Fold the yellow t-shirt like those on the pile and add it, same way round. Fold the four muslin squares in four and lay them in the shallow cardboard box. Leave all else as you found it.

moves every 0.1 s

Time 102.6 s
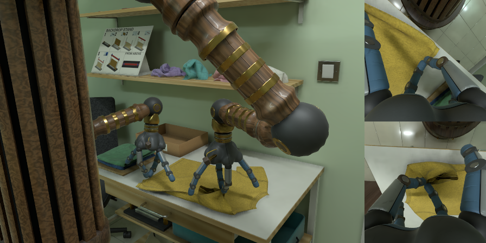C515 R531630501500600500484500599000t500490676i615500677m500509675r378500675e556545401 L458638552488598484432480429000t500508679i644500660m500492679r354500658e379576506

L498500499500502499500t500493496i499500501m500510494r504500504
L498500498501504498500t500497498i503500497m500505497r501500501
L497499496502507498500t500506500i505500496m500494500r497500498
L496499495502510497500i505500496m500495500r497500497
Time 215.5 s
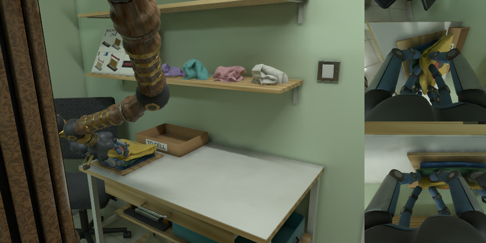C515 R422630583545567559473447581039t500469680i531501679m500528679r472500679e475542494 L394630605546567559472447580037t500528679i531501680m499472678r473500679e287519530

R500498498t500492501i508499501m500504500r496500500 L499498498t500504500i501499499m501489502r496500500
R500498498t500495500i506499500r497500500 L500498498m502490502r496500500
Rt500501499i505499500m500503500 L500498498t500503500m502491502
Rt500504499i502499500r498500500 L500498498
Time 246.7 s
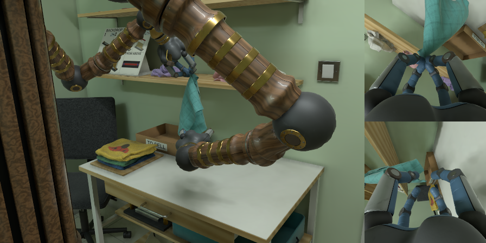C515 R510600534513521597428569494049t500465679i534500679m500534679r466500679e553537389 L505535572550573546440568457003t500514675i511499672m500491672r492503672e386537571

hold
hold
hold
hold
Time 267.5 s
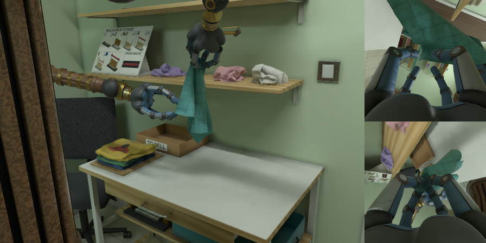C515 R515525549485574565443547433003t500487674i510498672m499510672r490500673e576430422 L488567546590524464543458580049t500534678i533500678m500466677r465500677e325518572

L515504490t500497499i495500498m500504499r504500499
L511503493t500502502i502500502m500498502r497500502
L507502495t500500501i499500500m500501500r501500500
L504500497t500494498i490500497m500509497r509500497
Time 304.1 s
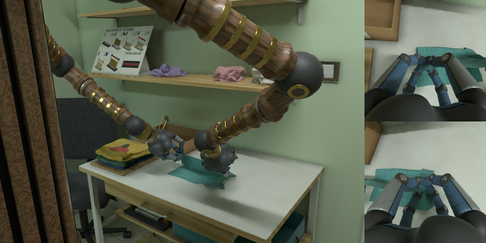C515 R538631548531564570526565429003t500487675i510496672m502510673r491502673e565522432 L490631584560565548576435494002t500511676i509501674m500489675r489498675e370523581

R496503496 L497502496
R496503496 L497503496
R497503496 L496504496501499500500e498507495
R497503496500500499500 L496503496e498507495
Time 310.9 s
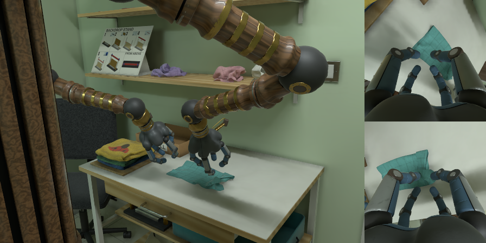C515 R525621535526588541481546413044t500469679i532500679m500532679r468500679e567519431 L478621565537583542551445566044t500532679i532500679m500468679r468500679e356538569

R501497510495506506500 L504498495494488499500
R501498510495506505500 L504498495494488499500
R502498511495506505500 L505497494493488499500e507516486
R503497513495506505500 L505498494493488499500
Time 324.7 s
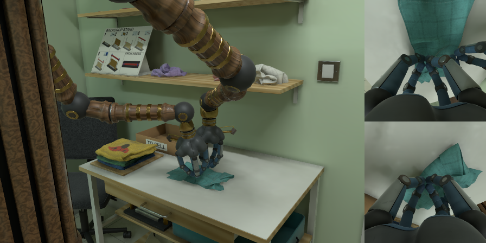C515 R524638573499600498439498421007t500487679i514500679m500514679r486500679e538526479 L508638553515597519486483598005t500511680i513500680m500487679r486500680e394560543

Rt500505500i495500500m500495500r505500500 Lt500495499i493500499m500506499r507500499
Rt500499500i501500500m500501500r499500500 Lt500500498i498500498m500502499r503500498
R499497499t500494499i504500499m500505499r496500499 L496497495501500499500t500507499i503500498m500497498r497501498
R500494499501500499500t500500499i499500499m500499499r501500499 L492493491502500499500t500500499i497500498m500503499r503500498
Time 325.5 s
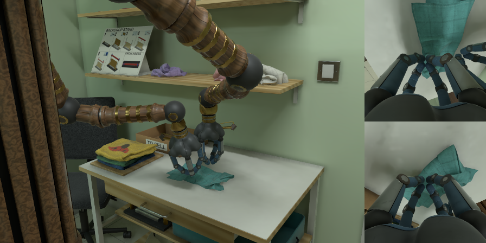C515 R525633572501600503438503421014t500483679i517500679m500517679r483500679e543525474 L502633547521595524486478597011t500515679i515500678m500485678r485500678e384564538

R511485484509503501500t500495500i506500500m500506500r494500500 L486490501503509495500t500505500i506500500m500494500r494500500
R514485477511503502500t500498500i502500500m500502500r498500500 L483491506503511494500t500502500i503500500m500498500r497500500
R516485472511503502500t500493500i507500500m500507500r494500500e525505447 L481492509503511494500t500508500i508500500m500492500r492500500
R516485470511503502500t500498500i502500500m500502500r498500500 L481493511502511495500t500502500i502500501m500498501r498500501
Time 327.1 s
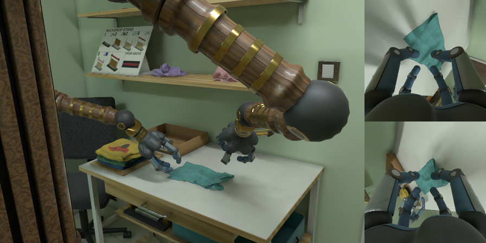C515 R544610533491571570436550441048t500466679i534500678m500534678r467500679e556531384 L483632565564575518532453582048t500534679i534500679m500466679r466500679e340543559

R500487478514499501500t500496500i504500500m500504500r496500500 L503509502500502499500
R500486479514500502500t500498500i502500500m500502500 L504512502
R498486481512500502500t500497500i503500500m500504500r496500500 L505513500
R498488483510499501500m500502500 L504512499
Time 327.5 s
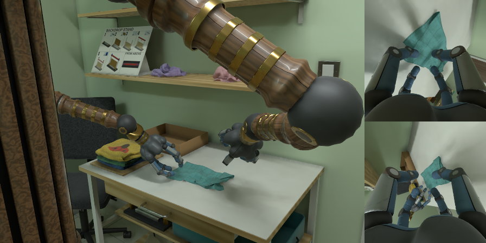C515 R545603524490555583435559452055t500462679i537500678m500537678r463500679e553527369 L485637565565575516533453582052t500536679i536500679m500464679r464500679e344544559

R497490488508499501500t500498500i503500500m500503500 L503510499
R498492491506500501500r499500500 L503507499e504507494
R498496495504500501500 Le502505495
L499500499
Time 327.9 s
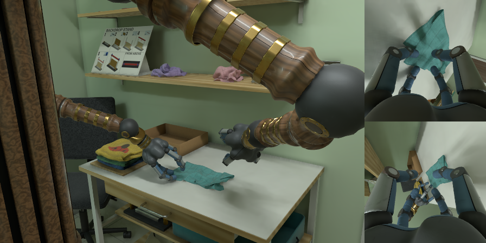C515 R544600520489547588434563458059t500461679i540500678m500540678r461500679e554522365 L487640565564575516533453582052t500536679i536500679m500464679r464500679e345547557

hold
hold
hold
hold
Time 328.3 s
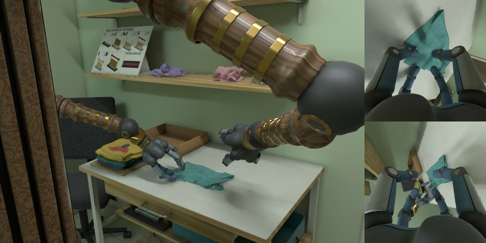C515 R544600520488547588434562458060t500461679i540500678m500540678r461500679e555521365 L487641565564575517533453582052t500536679i536500679m500464679r464500679e345547557

R498498500
R498498501
R498499501
hold
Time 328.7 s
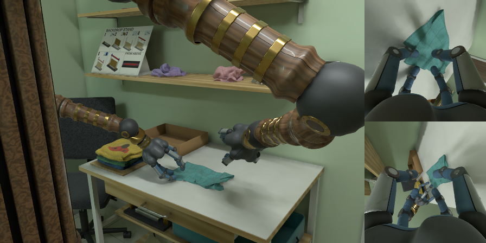C515 R544600521488547588434562458060t500461679i540500678m500540678r461500679e555522365 L487640565564575517533453582052t500536679i536500679m500464679r464500679e345547557

hold
hold
L501500500
L504501500
L503502500
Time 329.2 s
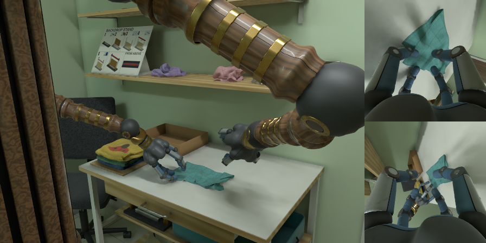C515 R544600521488547588434562458060t500461679i540500678m500540678r461500679e555522365 L488641565564575516533453582052t500536679i536500679m500464679r464500679e346547557

L501502500
L499501501
L499501500
L499502500
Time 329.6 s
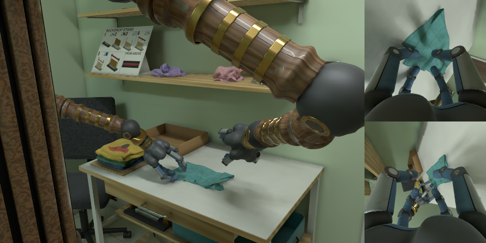C515 R544600521488547588434562458060t500461679i540500678m500540678r461500679e555522365 L488642565564575517533453582051t500536679i535501678m500465679r464500679e347547557

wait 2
L499501500t500498500i500499501m500501500r501500500
L498502500t500498499i498499499m500502499r503500499
Lt500499500i501499501m501500501r501500500
L498502499t500499499i500499500m501501500r502500499
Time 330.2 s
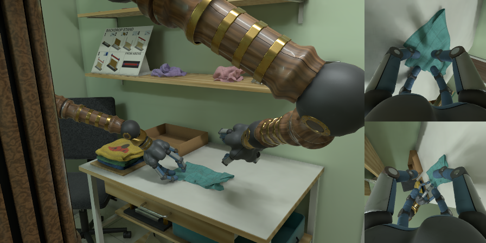C515 R544600521488547588434562458060t500461679i540500678m500540678r461500679e555522365 L488642565564575517533453582047t500534678i532501677m499467678r466500678e347547557

L497502499t500493497i491499497m501509496r510500496
Lt500497500i499498501m501501501r503500500
L498502500i500499502m501501502r501500502
L498501499t500500502i501499503r500500503
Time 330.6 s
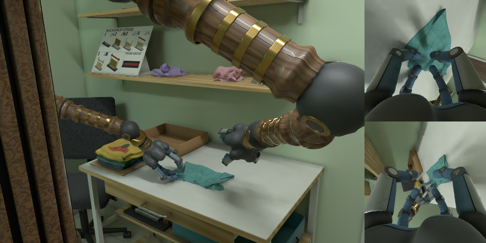C515 R544600521488547588434562458060t500461679i540500678m500540678r461500679e555522365 L487643565564575517533453582039t500531678i527501677m499472677r470500678e347548556

L498502499t500497501i500499502m501501502r503500501
L498502499t500496501i498499502m501502502r505500500
L498502499t500495500i498499501m501502501r506500499
L498502500t500495500i498498501m501502501r505500500
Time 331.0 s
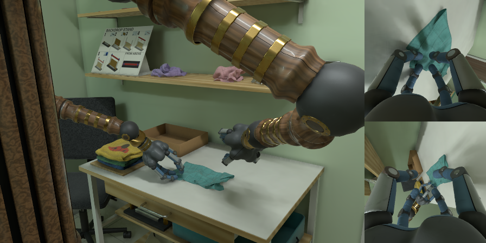C515 R544600521488547588434562458060t500461679i540500678m500540678r461500679e555522365 L487643565564575517533453582031t500527679i523502678m499476678r474500679e346548556

L498502499t500495498i496498498m501505498r506500497
L498502499t500499500i501498501m501499501r501500500
Lt500499499i500499500m501500500r502500499
L498501499t500493497i492499497m501509496r510500496
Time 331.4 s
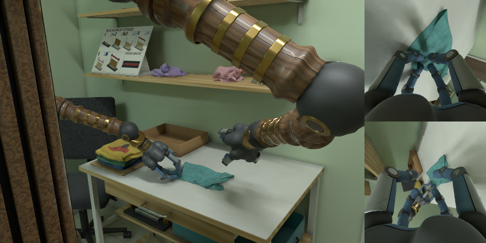C515 R544600521488547588434562458060t500461679i540500678m500540678r461500679e555522365 L486644565564575517533453582024t500523678i520501677m499480677r478500678e346548556

L498502499t500497501i500499502m501501502r502500501
L498502499t500498502i500499503m501500502r501500502
L498501499t500499502i501499503m501499503r500500503
L498502499t500495500i499499502m501501502r503500501
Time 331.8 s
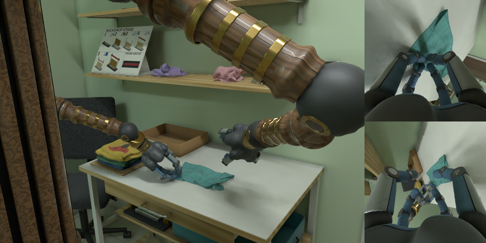C515 R544600521488547588434562458060t500461679i540500678m500540678r461500679e555522365 L486644565564575517533453582015t500519679i515501677m499485677r481500679e346548556

Lt500495500i498499502m501502502r505500500
Lt500495500i498498502m501502502r506500500
Lt500495500i497498501m501503501r506500499
Lt500494499i496498500m502504500r506500499
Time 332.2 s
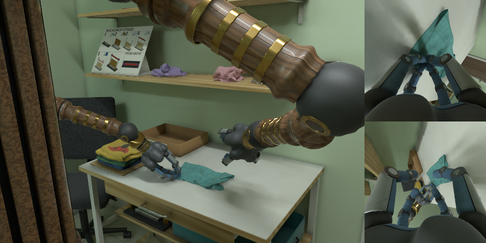C515 R544600521488547588434562458060t500461679i540500678m500540678r461500679e555522365 L486645565564575517533453582006t500514680i512502679m498488679r486500680e346548555

Lt500493499i495498500m502505500r507500499
Lt500493499i494498500m502506500r507499499
Lt500491498i492498501m502508501r510499500
Lt500489499i491498500m502506500r511499499
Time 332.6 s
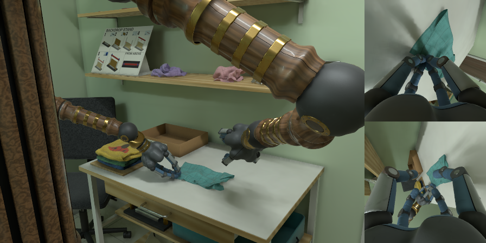C515 R544600521488547588434562458060t500461679i540500678m500540678r461500679e555522365 L486644565565574517533453582004t500513682i510502682m498490682r487501683e346548556

L499503500500500500500t500486496i488498495m502512495r515499494
Lt500480488i476498488m503525488r527498487
Lt500470481i463498477m503538477r539498476
Lt500465476i455498469m503546469r546498468
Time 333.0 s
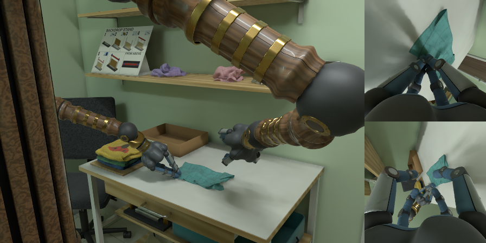C515 R544600521488547588434562458060t500461679i540500678m500540678r461500679e555522365 L486644565565574517533453582001t500513684i508502683m497492683r490503684e345548555

Lm503545469r546497468
hold
Lm503543470
Lt500464477
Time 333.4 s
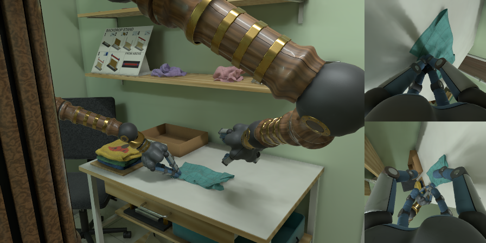C515 R544600521488547588434562458060t500461679i540500678m500540678r461500679e555522365 L486644565565574517533453582000t500513684i507503682m497494682r490505683e345548555

hold
hold
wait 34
L499495500t500467479i460497472m503539473r543496471
L499488500t500476485i476497486m503523487r529496483
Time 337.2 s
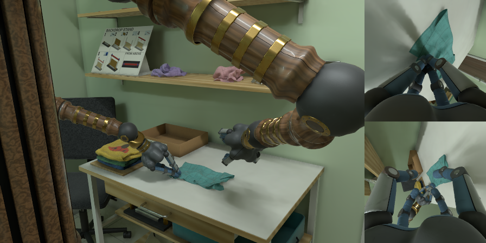C515 R544600521488547588434562458060t500461679i540500678m500540678r461500679e555522365 L486644565565574517533453582000t500513684i507503682m497494682r490505684e345548556

L500488500500500501500t500492493i496497493m503503494r507496493
L499494500500500503500t500493495i502497498m502497499r500496497
L500497499499500503500t500499497i504498497m502496497r497496496
L501498500499500503500t500496497i499500497m502502496r502498496
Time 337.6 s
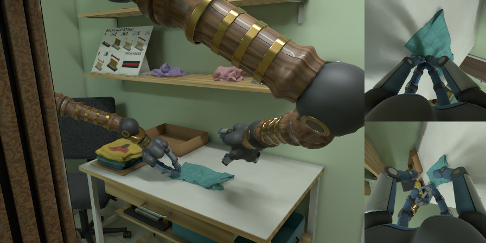C515 R544600521488547588434562458060t500461679i540500678m500540678r461500679e555522365 L486641565562577516535455582005t500512681i511500681m499488682r488501682e346545559

L502498501499500504500t500502498i503500498m501498497r498499497
L502498500499500504500t500500499i500501499m501500498r501499499
L502499500499500504500t500505499i505500499m501495499r496500499
L503499500499500504500t500501500i502500500m500498500r499500500
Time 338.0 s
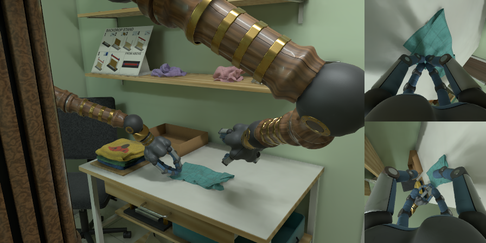C515 R544600521488547588434562458060t500461679i540500678m500540678r461500679e555522365 L487640565557581515537458583008t500514679i513500679m500486679r486500679e351543563

L503498501499500504500t500506500i507500500m500493500r493500500
L503498501499500503500t500502500i503500500m500498500r497500500
L503499501499500503500t500507500i507500500m500493500r493500500
L503499500499500504500t500502500i502500500m500498500r498500500
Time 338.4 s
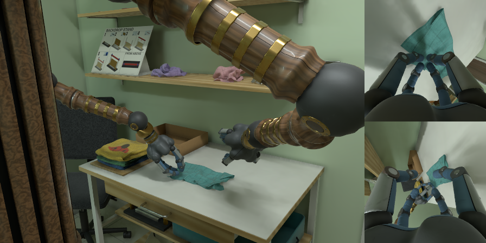C515 R544600521488547588434562458060t500461679i540500678m500540678r461500679e555522365 L489640566553584514539462584018t500519679i519500679m500481679r481500679e356540567

L503498500500500504500t500506500i507500500m500493500r493500500
L503498501500500503500t500502500i502500500m500498500r498500500
L502499501499500503500t500507500i507500500m500493500r493500500
L502499501499500504500t500502500i502500500m500498500r498500500
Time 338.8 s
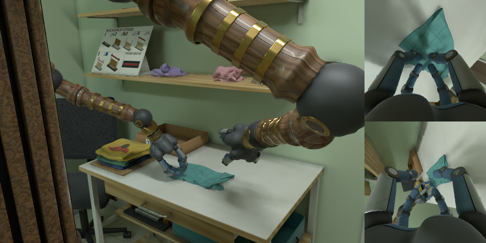C515 R544600521488547588434562458060t500461679i540500678m500540678r461500679e555522365 L490640566548587513541465584028t500524679i524500679m500476679r476500679e361538570

L502499500499500504500t500507500i507500500m500493500r493500500
L502499500499500504500t500502500i503500500m500497500r497500500
L501499500499500504500t500507500i507500500m500493500r492500500
L500499500499500503500t500502499i503500500m500497500r497500500
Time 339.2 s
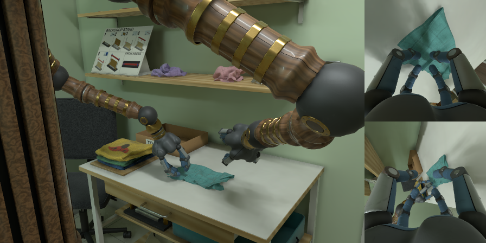C515 R544600521488547588434562458060t500461679i540500678m500540678r461500679e555522365 L491640566542590511543469585040t500530679i529500679m500471679r470500679e366536572

L501499500499501503500t500506499i507500500m500493500r493500500
L500500501t500509500i510500500m500490500r491500500
L499505500500500501500
L498510499m500495500e504507495
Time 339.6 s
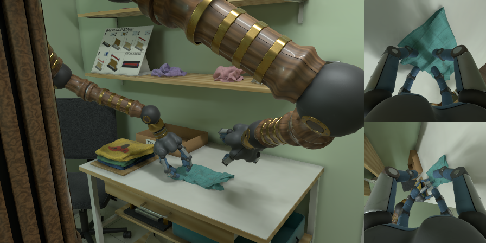C515 R544600521488547588434562458060t500461679i540500678m500540678r461500679e555522365 L491641566540591510545471584059t500540679i539500678m500461679r461500679e369535573

L499507499t500501500e503506495
hold
hold
Li502499501m500499501
